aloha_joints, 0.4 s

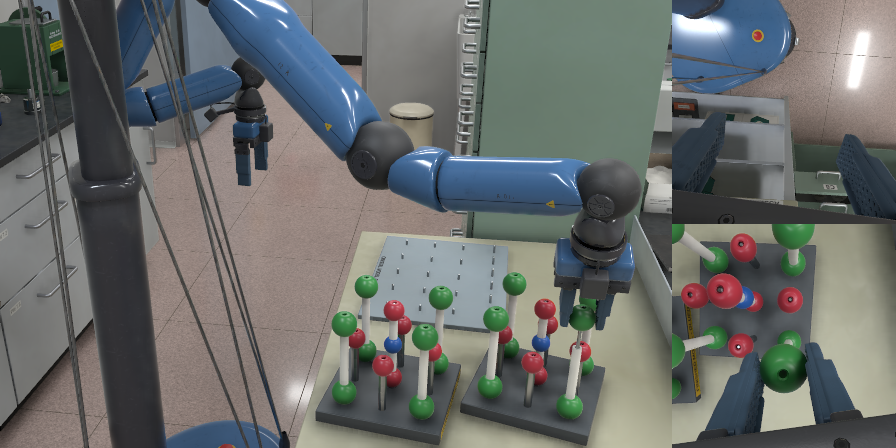R joints 50 44 56 16 -105 72, 496 -615 194, 13 25 -96, 88 -48 0, 37. L joints 0 -39 144 0 -105 -33, 196 216 148, 0 0 -100, 54 84 0, 94. Torso joints 785. Base. Camera -114 -1432 761, 27 87 -41, 96 -29 0
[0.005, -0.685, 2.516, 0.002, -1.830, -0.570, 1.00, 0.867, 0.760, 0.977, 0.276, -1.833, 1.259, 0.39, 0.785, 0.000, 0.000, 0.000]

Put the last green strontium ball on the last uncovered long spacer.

[0.005, -0.686, 2.517, 0.002, -1.830, -0.570, 1.00, 0.869, 0.757, 0.925, 0.273, -1.779, 1.242, 0.33, 0.785, 0.000, 0.000, 0.000]
